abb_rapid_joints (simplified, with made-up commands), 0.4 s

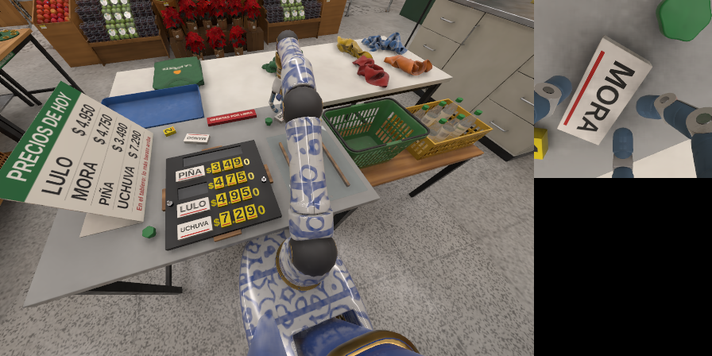R joints 12 50 -5 44 4 85 -44, 657 -144 32, 3 0 -100, 88 48 2, 48, tips 0 -54 147, 18 11 147, -18 10 147. Torso joints 372. Base. Camera 7 130 533, 52 -17 -84, -30 -95 0
MoveAbsJ [11.9,50.5,-4.8,43.6,4.2,84.7,-44.0], v10, fine, tool0;
g_MoveTo 48.2;
Set_thumb [0.0,-54.5,147.1];
Set_index [17.9,11.0,146.8];
Set_middle [-18.1,10.3,147.1];
Set_torso [372.1];
Set_base [0.0,0.0,0.0];

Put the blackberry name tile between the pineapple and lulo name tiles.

MoveAbsJ [11.9,50.2,-4.7,46.2,4.2,82.2,-44.1], v40, fine, tool0;
g_MoveTo 48.1;
Set_thumb [0.0,-53.7,146.9];
Set_index [18.3,10.8,146.9];
Set_middle [-18.0,10.3,147.1];
Set_base [0.0,-0.2,0.0];
